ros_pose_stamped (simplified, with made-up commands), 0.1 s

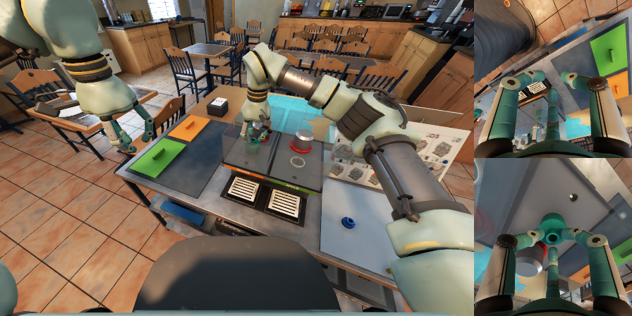R 564 -60 252, 1 -1 -100, 28 96 0, 32, tips 0 -24 147, 21 12 146, -21 12 147. L 409 254 364, 0 0 -100, 37 93 0, 30, tips 0 23 147, 20 -11 147, -20 -12 147. Base. Camera 108 1 616, 69 0 -72, 0 -100 0
right_pose: {position: {x: 0.5641, y: -0.0597, z: 0.2520}, orientation: {x: 0.140, y: 0.990, z: -0.002, w: 0.006}}
right_gripper: {position: 0.0324}
right_thumb: {thumb_x: 0.0000, thumb_y: -0.0242, thumb_z: 0.1466}
right_index: {index_x: 0.0211, index_y: 0.0118, index_z: 0.1464}
right_middle: {middle_x: -0.0209, middle_y: 0.0122, middle_z: 0.1466}
left_pose: {position: {x: 0.4085, y: 0.2539, z: 0.3642}, orientation: {x: 0.190, y: 0.982, z: 0.000, w: 0.002}}
left_gripper: {position: 0.0300}
left_thumb: {thumb_x: 0.0000, thumb_y: 0.0229, thumb_z: 0.1469}
left_index: {index_x: 0.0200, index_y: -0.0114, index_z: 0.1469}
left_middle: {middle_x: -0.0199, middle_y: -0.0115, middle_z: 0.1467}
base: {forward: 0.0000, left: 0.0000, turn_left: 0.000}

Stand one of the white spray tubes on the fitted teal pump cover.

right_pose: {position: {x: 0.5635, y: -0.0596, z: 0.2948}, orientation: {x: 0.139, y: 0.990, z: -0.002, w: 0.006}}
right_gripper: {position: 0.0333}
right_thumb: {thumb_x: 0.0000, thumb_y: -0.0248, thumb_z: 0.1465}
right_index: {index_x: 0.0208, index_y: 0.0117, index_z: 0.1465}
right_middle: {middle_x: -0.0212, middle_y: 0.0122, middle_z: 0.1467}
left_pose: {position: {x: 0.4083, y: 0.2541, z: 0.3643}, orientation: {x: 0.190, y: 0.982, z: 0.000, w: 0.003}}
left_gripper: {position: 0.0298}
left_thumb: {thumb_x: 0.0000, thumb_y: 0.0230, thumb_z: 0.1470}
left_index: {index_x: 0.0195, index_y: -0.0117, index_z: 0.1470}
left_middle: {middle_x: -0.0203, middle_y: -0.0111, middle_z: 0.1468}
base: {forward: 0.0000, left: -0.0001, turn_left: 0.000}
